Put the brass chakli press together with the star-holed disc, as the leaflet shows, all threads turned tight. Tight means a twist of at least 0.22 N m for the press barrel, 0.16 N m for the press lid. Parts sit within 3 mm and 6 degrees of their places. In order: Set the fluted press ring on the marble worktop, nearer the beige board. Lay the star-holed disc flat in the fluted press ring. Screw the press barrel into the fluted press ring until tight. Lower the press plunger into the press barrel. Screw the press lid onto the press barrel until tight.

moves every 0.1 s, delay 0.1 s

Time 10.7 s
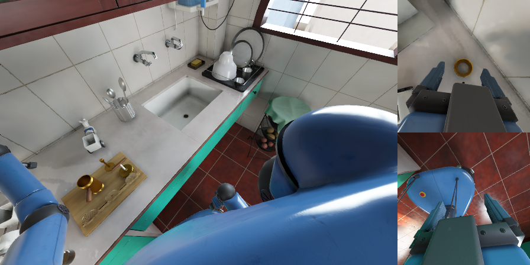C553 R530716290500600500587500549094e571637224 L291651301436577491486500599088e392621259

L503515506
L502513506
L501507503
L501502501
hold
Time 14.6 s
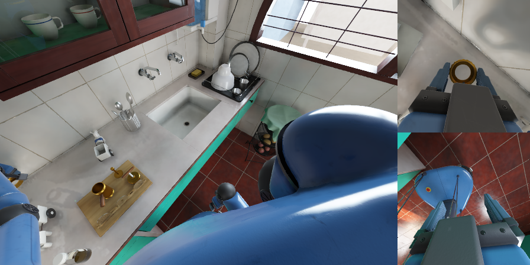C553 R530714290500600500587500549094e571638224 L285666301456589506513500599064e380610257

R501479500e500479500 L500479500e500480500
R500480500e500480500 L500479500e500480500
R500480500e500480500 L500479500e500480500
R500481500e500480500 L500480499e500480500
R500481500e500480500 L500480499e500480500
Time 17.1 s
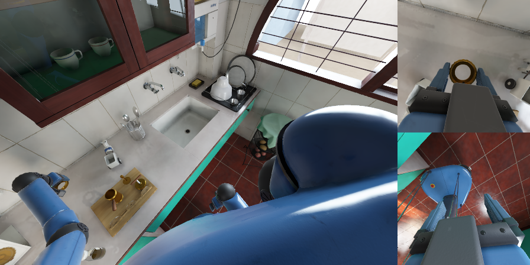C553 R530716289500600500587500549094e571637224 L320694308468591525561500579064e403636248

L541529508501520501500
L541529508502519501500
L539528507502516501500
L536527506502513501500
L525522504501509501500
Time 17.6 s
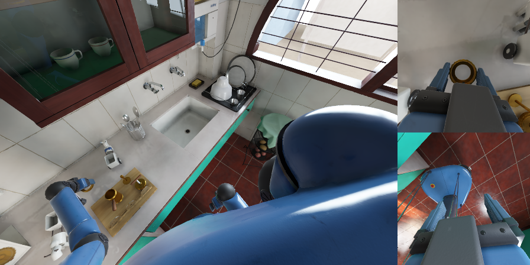C553 R530716289500600500587500549094e571637224 L342710312477590537585500553064e416645242

L514518502501505501500
R500500500 L506516501
L502515499
L500508499
hold
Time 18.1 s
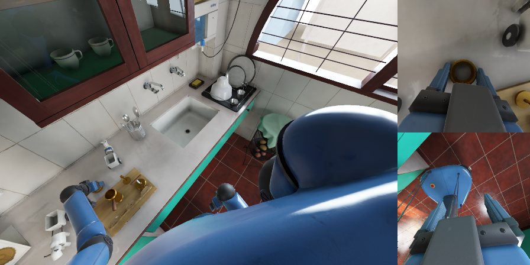C553 R530716289500600500587500549094e571637224 L347720313479589540588500547064e420647240

hold
L500500500499500500516
hold
hold
hold
L500500500
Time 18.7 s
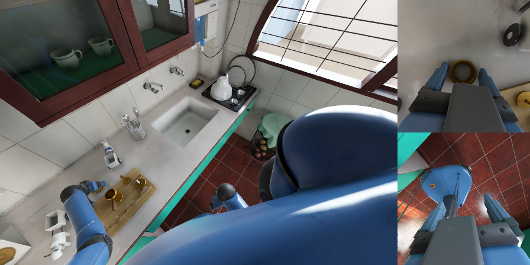C553 R530716290500600500587500549094e571637224 L347720313479590539588500548080e419646241

hold
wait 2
L500485500501499500500
L503469499502498501490
L514461496503496503500
L525459494505494505500
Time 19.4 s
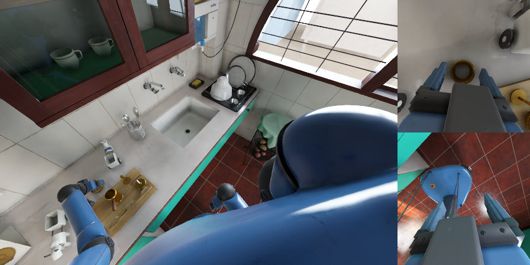C553 R530716289500600500587500549094e571637224 L348714313477589540587500549080e422648239

L534462491507493507500
L539467489509493508500
L541471487509493508500
L543475485509492508500
L545482482509492507500
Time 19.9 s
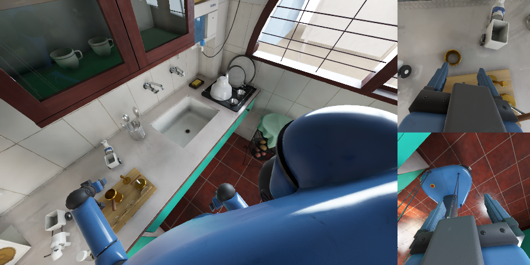C553 R530716290500600500587500549094e571637224 L366694307461579547580504560070e443654222

L546488480508492505500
L547496477505492503500
L546504476503493502500
L545511476503494502500
L544516477503494501500
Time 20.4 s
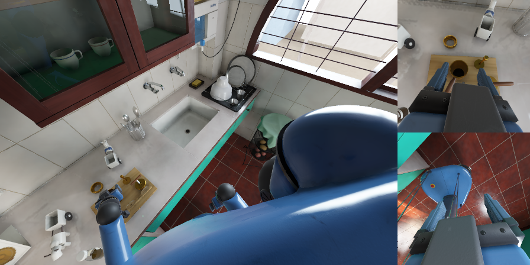C553 R530716290500600500587500549094e571637224 L391689296447569548569503572070e458651196

L543521478503494501500
L540524479503495501500
L533521483503497501500
L525517488502498501500
L514511494
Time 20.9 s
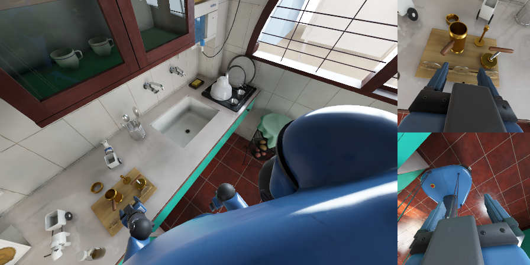C553 R530716290500600500587500549094e571637224 L414700284440565547562501578070e447646179

hold
hold
hold
hold
hold
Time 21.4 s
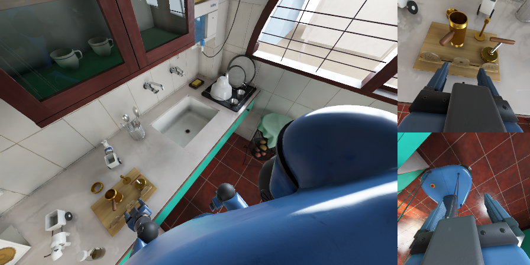C553 R530716290500600500587500549094e571637224 L418702283439564547561501579070e443646178

hold
L492504502501500500500
L484510505
L480519511
L480526514500500499500
L486520511
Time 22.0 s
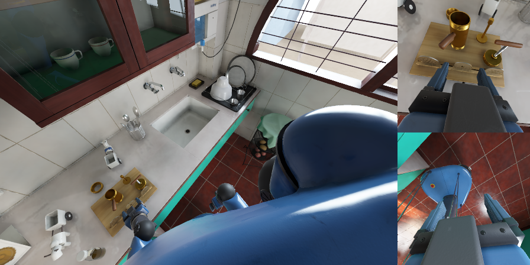C553 R530716290500600500587500549094e571637224 L412707285439564547561500579070e449647181

L492510506
L497503502
hold
hold
L500500500500500500476
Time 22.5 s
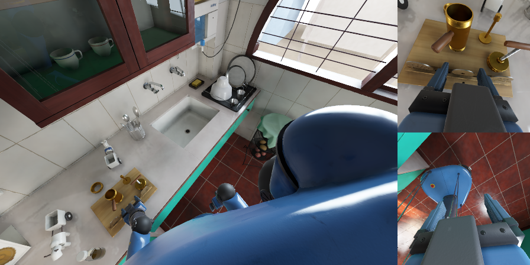C553 R530716290500600500587500549094e571637224 L407713289440564547561499579070e452649186

hold
hold
hold
hold
hold
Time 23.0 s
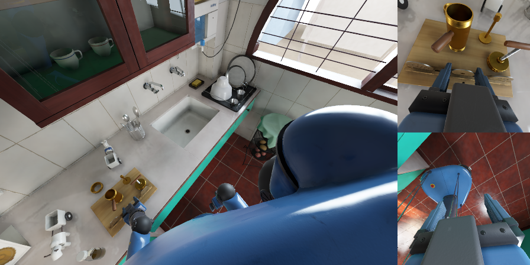C553 R530716289500600500587500549094e571637224 L407713288440564547561499579052e452649186

hold
hold
L500500500500500500494
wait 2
L500486500
L500471500501499499500
L498463500503494494500
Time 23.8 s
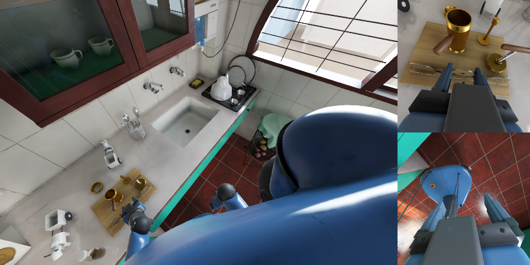C553 R530716289500600500587500549094e571637224 L407709289440565547561499579051e452649185

L494460499506488487500
L486460501510481480500
L477462503513475475500
L470469505514470473500
L465477508514467473500
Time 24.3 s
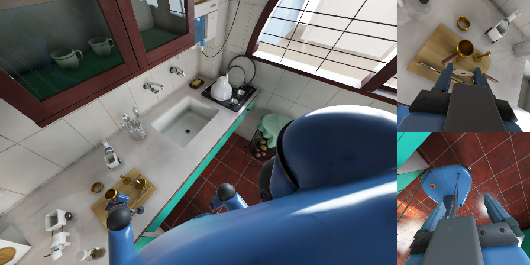C553 R530716290500600500587500549094e571637224 L399688289450576541525468591051e458650189

L462486510513466474500
L461493510512465475500
L461501511510463475500
L461508513508462475500
L461515514505462476500
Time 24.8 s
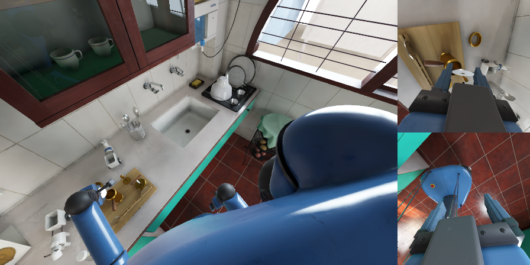C553 R530716290500600500587500549094e571637224 L378684295467589531445455570051e449655216

L462520514502462477500
L464525514499464480500
L467528514497466482500
L470531514497470484500
L473531513496474487500
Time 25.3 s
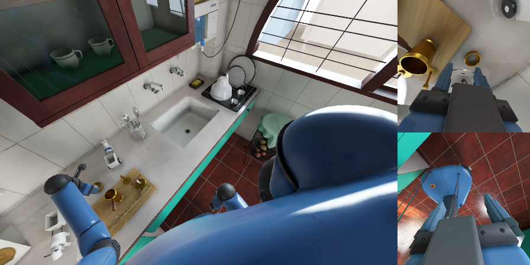C553 R530716289500600500587500549094e571637224 L358697303489598516402487513051e426649238

L478528511496480491500
L483522509497486495500
L491513505499492498500
hold
L501500500500500500500
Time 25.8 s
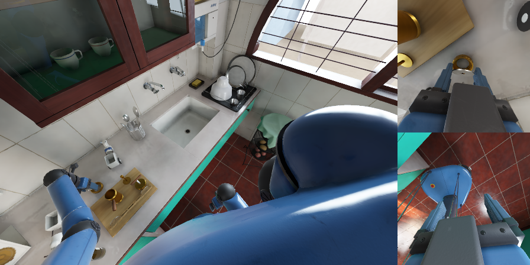C553 R530716289500600500587500549094e571637224 L349709307499600509401500485051e410639250

hold
hold
hold
hold
L499506506
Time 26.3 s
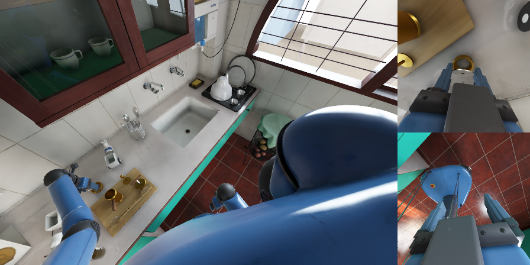C553 R530716289500600500587500549094e571637224 L349709307499600509401501485051e409639250

L499511510
L499513508
L499513504
L500511502
L500508501
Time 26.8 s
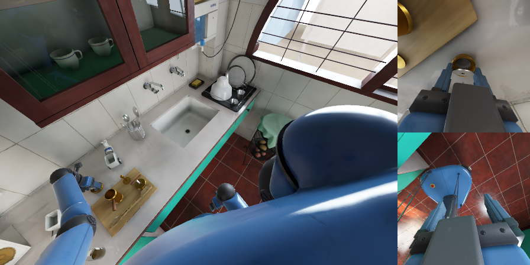C553 R530716289500600500587500549094e571637224 L348715310499600509401501485051e406635254

L500505500
L500502500
L500501500
hold
hold
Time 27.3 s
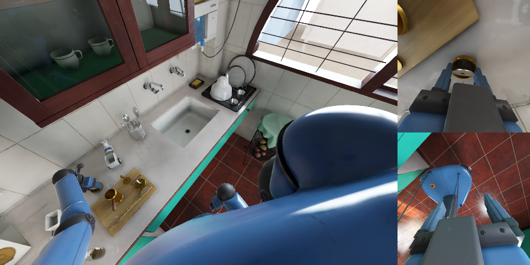C553 R530716290500600500587500549094e571637224 L348718311499600509401500485051e405634255

hold
L500499500500500500516
hold
hold
hold
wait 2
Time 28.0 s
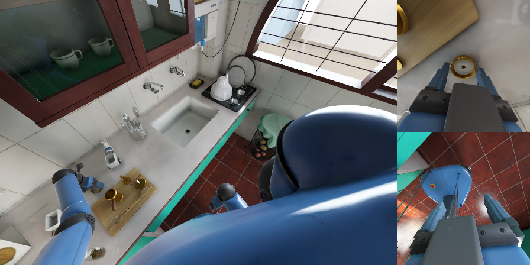C553 R530716290500600500587500549094e571637224 L348717311499600509401500485067e405634255

L500493499
L501481497
L501475495
L501474493
L501481494
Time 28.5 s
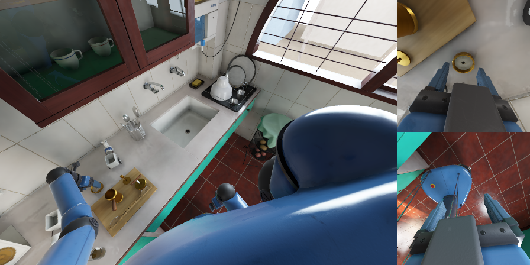C553 R530716289500600500587500549094e571637224 L348709309499600509401500485067e408637253

L501491497
hold
hold
hold
hold
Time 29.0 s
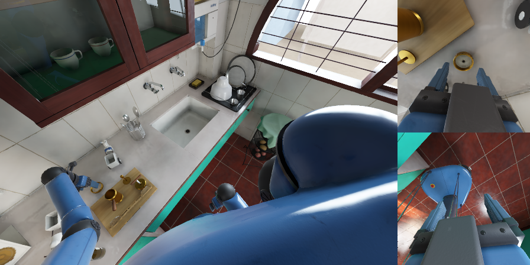C553 R530716289500600500587500549094e571637224 L349705308499600509401500485067e409639251

hold
hold
L501486500497504499506
L505472499495508498500
L519469495496513498500
L536473489497517500500
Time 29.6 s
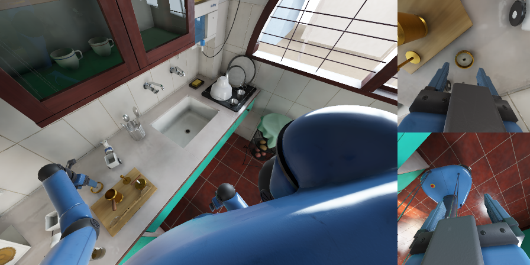C553 R530716290500600500587500549094e571637224 L350699308501600505400501491067e409638252

L546480486499518502500
L549487485500518502500
L550495484499518501500
L549501485497516500500
L540507487497512500500
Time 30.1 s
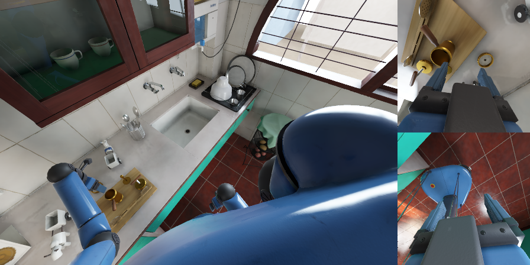C553 R530716290500600500587500549094e571637224 L376690300499600502404499527073e429650240

L529509491499508499500
L516506495500504499500
hold
L501501500
hold
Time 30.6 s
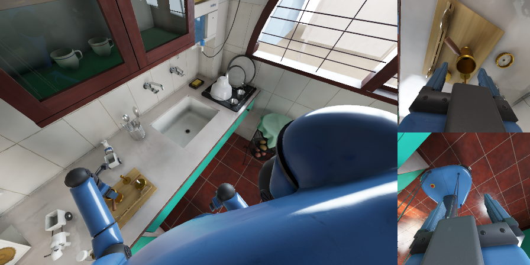C553 R530716290500600500587500549094e571637224 L387692297500600500407500537073e434652235

hold
hold
hold
L497506500
L494513500
L496514500
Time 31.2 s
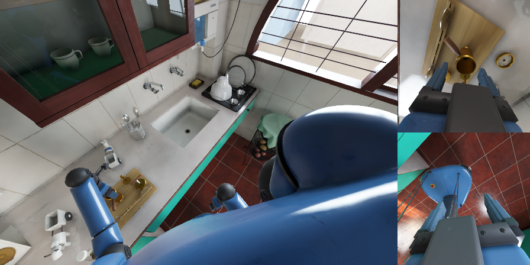C553 R530716290500600500587500549094e571637224 L386694297500600500407500537073e434652235

L499512500
L500510500
L500508500
L500505500
hold
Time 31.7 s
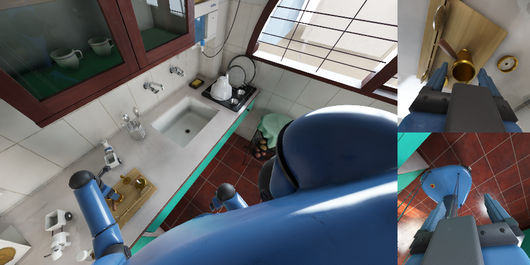C553 R530716290500600500587500549094e571637224 L385700297500600500407500537073e434652235

hold
L500499500500500500469
hold
hold
hold
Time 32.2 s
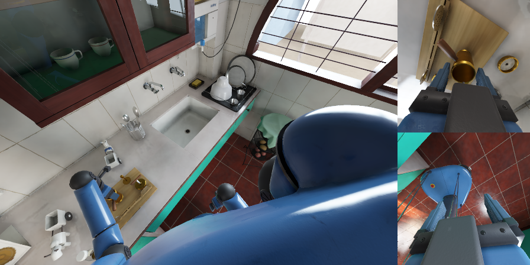C553 R530716290500600500587500549094e571637224 L385701297500600500407500537057e434652235

hold
hold
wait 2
L500487500500499500500
L497476501500497500500
L484476505502487501500
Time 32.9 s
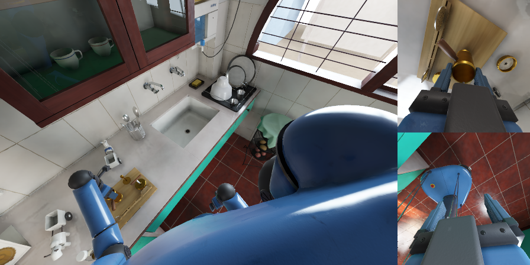C553 R530716289500600500587500549094e571637224 L385697297500600500407500536053e434652235

L469481508504475502500
L459490510506468502500
L455498512508464502500
L455505512510462502500
L458508511510464502500
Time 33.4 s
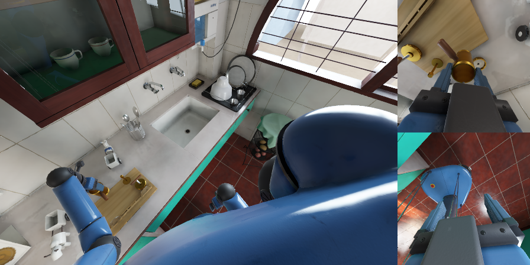C553 R530716289500600500587500549094e571637224 L366692302494599510402496481053e426648240

L466508509508472501500
L476505506505482500500
L488502503503491500500
hold
hold
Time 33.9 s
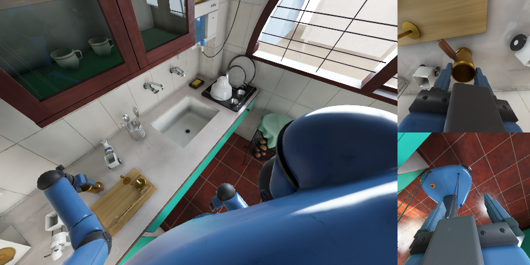C553 R530716289500600500587500549094e571637224 L352696306488598518416500446053e419645243

hold
hold
L500499500
hold
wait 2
L497500505502500501500
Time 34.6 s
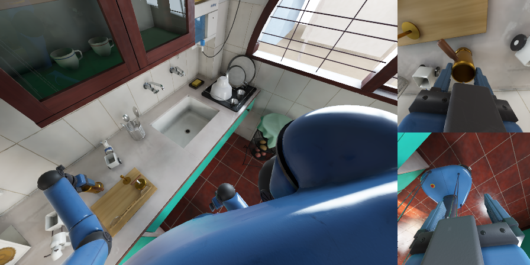C553 R530716289500600500587500549094e571637224 L352696306488598517416500446053e419645243

L494503509503500501500
L495504507502500501500
L498504502
L502502498
L504500496
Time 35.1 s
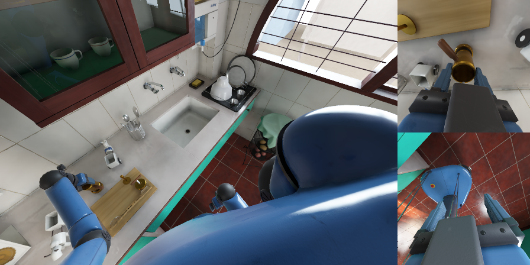C553 R530716289500600500587500549094e571637224 L350698308487597520416500446053e418645244

L503498496499500499500
L502499496498500498500
L500499500496500497500
L498500504493500495500
L496500507491500495500
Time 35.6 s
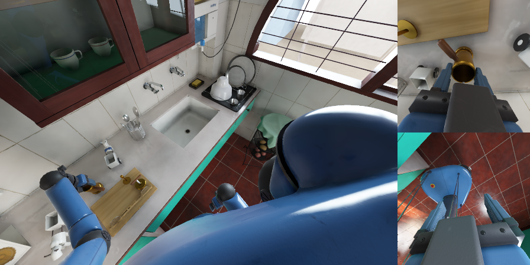C553 R530716290500600500587500549094e571637224 L351699307490598517416500446053e417644245

L496500507491500495500
L496500507492500495500
L497501505493500496500
L498501503497500498500
L499501502
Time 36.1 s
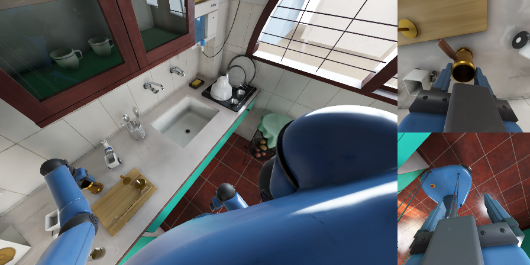C553 R530716289500600500587500549094e571637224 L348700311499600500416499446053e407635256

hold
hold
hold
L500502500499525499500
L500503500499550499500
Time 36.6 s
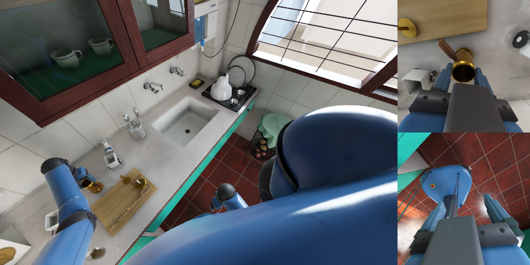C553 R530716290500600500587500549094e571637224 L348700311499600500413500451053e406634257

L500504500500558499500
L501504500500558500500
L501504500500558500500
L501504500499559500500
L501504499499559500500
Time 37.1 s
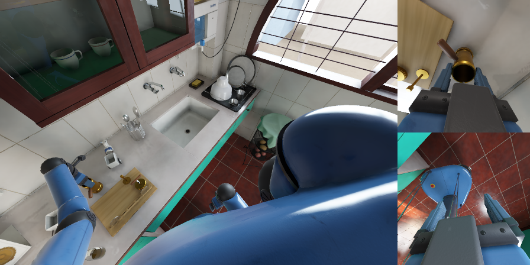C553 R530716290500600500587500549094e571637224 L348700312500600501411499545053e405634257

L501503499500559500500
L501503499500558500500
L501503499500558500500
L501503499500559500500
L501503499500559500500
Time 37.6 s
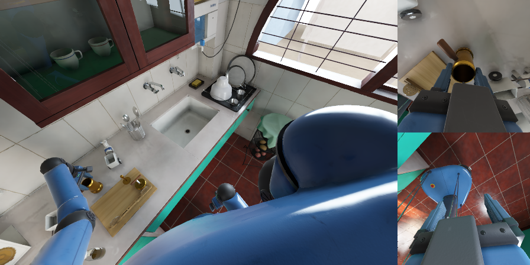C553 R530716290500600500587500549094e571637224 L348700311500600500501500600053e405633257

L501503499500559500500
L501503499500558500500
L501503499500558500500
L501503499501559500500
L501503499501559500500
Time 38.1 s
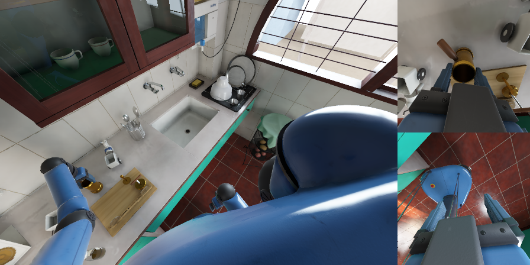C553 R530716290500600500587500549094e571637224 L348700311500600500590500543053e405633257

L501503499500559500500
L500503499500559500500
L500503499500558500500
L500503499500558500500
L500503499500559500500
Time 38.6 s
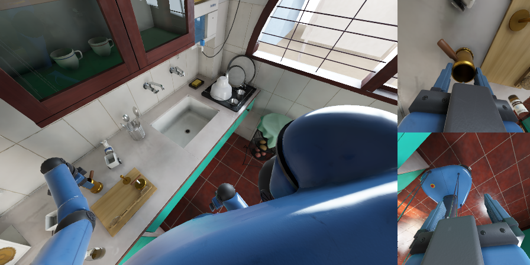C553 R530716290500600500587500549094e571637224 L348700311500600500578500437053e405633257

L500503499500559500500
L500503499500558500500
L500502499500558500500
L500501499500555500513
L500501499500534500500
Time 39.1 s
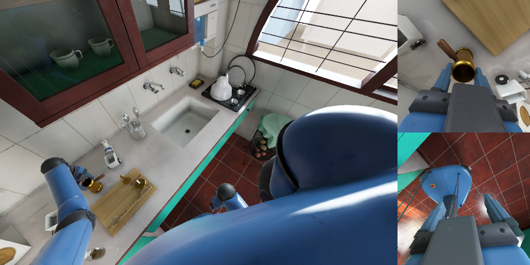C553 R530716290500600500587500549094e571637224 L347701311500600500478500403053e405633257

L500501499500511500500
hold
L500499500500496500500
L501498500500475500500
L501496500500453500500
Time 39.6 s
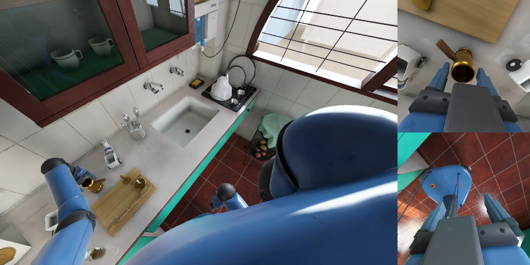C553 R530716290500600500587500549094e571637224 L348701311500600500452500413066e406634257

L501497500500444500500
L500499500500442500500
L500500500500441500500
L499500500500442500500
L500500500500442500500
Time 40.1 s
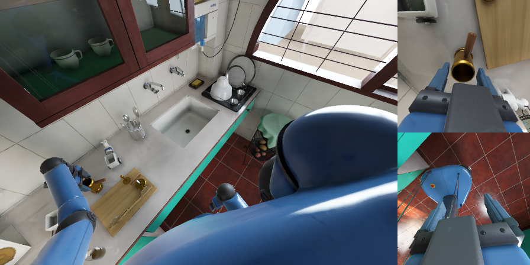C553 R530716290500600500587500549094e571637224 L348700311500600500550500413066e406634257

L500499500500442500500
L500499500500442500500
L500500500500442500500
L500500500500442500500
L500500500500442500500
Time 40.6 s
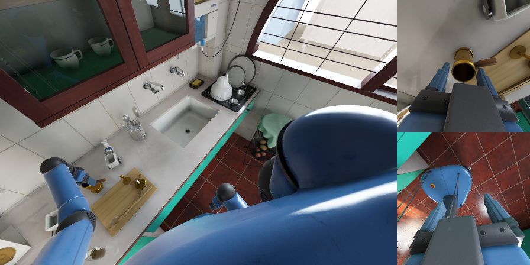C553 R530716290500600500587500549094e571637224 L348700311500600500598500518066e406634257

L500500500500441500500
L500500500500442500500
L500499500500442500500
L500499500500442500500
L500500500500442500500
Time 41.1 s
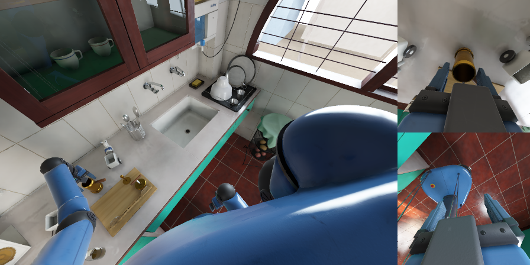C553 R530716290500600500587500549094e571637224 L348700311500600500537500593066e406634257

L500500500500442500500
L500500500500442500500
L501500500500441500500
L501500500500442500500
L500500500500442500500
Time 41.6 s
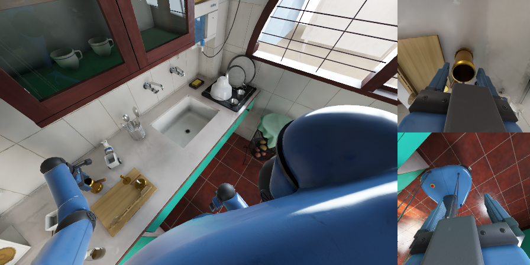C553 R530716290500600500587500549094e571637224 L348700311500600500433500574066e406634257

L500499500500441500500
L500500499500442500500
L500501499500442500500
L500502500500446500476
L500501500500467500500
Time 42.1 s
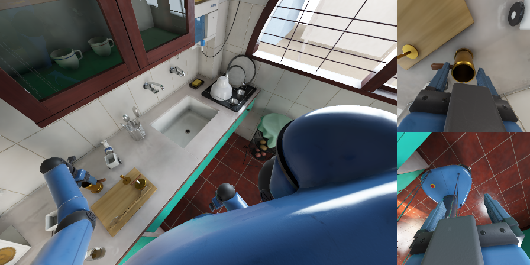C553 R530716290500600500587500549094e571637224 L348700311500600500404500471066e406634257

L500500500500488500500
hold
hold
hold
hold
